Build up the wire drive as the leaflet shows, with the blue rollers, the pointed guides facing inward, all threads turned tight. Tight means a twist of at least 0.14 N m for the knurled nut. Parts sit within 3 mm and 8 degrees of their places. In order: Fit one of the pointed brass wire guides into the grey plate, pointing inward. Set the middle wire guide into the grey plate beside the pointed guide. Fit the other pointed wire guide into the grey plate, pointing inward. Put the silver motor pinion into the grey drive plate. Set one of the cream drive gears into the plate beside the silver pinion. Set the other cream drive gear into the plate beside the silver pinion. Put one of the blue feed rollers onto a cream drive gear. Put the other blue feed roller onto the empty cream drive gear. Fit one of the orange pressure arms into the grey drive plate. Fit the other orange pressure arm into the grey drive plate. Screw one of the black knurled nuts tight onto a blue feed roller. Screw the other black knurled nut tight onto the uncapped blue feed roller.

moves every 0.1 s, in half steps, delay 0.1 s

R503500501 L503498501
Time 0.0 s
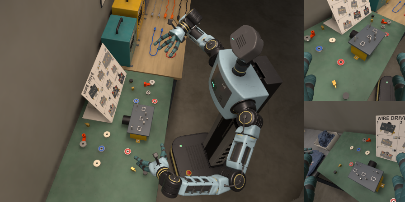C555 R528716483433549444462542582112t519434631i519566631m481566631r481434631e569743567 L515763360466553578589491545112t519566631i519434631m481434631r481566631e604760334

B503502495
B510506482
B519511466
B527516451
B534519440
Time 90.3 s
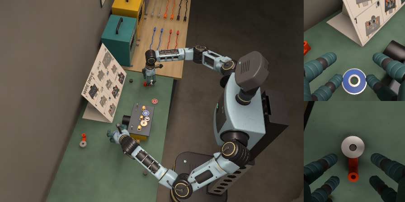C555 R514823522500600500537500407044t519469631i519530631m481530631r481470631e591760524 L471804412460561569587500550049t519533631i519468631m481475632r481525632e555778329

L614444558499546498500
L618452561499546498500
L618464561499546498500
L609488556502544499500
L597512548502538499500
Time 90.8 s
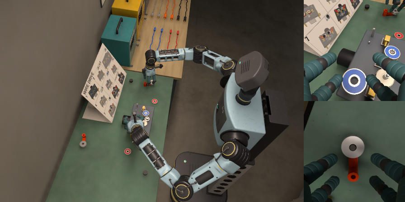C555 R514823522500600500537500407044t519469631i519530631m481530631r481470631e591760524 L497793426486562577598500518049t519533631i519468631m481475632r481525632e555778328

L568532533502528499500
L541540518
L519530507
hold
hold
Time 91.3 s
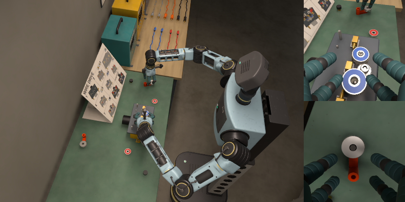C555 R514823522500600500537500407044t519469631i519530631m481530631r481470631e591760524 L507799431497561579600500503049t519533631i519468631m481475632r481525632e557781330

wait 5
L501500497
hold
hold
hold
L502506499
L502512499
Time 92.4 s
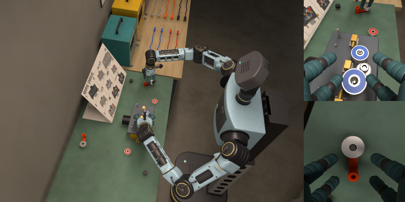C555 R514823522500600500537500407044t519469631i519530631m481530631r481470631e591760524 L508800431498561579600500503049t519533631i519468631m481475632r481525632e557781330

L502520499
L504524498
L504526498
L504526498
L501518497
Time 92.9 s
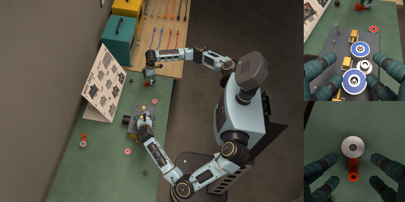C555 R514823522500600500537500407044t519469631i519530631m481530631r481470631e591760524 L508805432498561579600500503049t519533631i519468631m481475632r481525632e559783330

L501510497
hold
hold
Lm500493500r500507500
Lm500488500r500512500
Lm500488500r500512500
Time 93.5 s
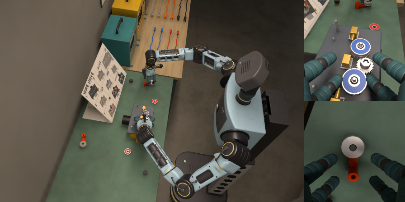C555 R515823522500600500537500407044t519469631i519530631m481530631r481470631e591760524 L508806432498561579600500503049t519533631i519468631m481475632r481526632e559783331

Lm500492499r500508499
Lm500500499r500500499
Lm500504499r500496499
hold
Lr500497500
